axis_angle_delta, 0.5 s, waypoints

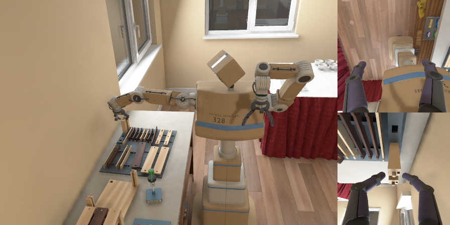R -222 -788 152, -50 2 -87, -6 -100 2, 39, tips 0 -28 146, 0 28 147. L 251 132 438, 0 0 -100, 0 -100 0, 126, tips 0 75 146, 0 -74 147. Base. Camera 1558 -101 1271, -85 -16 -50, -15 99 -6

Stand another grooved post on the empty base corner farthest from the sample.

right position: -0.1 -0.1 -2.0; rotation: -0.89 0.22 0.39 0.1; gripper: 4.0; thumb: 0.0 0.0 -0.1; index: 0.0 0.0 0.0
left position: 0.1 0.0 0.0; rotation: -0.49 -0.74 -0.46 0.1
base: 0.0 0.0 0.0
